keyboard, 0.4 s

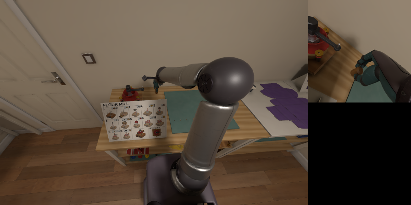R 17 520 578, -2 100 1, -13 -1 99, 18, tips 15 29 124, 24 61 125, 6 63 125, -10 43 56, -22 42 51. Base. Camera 758, 0 76 65, 100 0 0

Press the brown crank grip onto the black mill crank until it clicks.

> a73 r35 w29 q3 x15
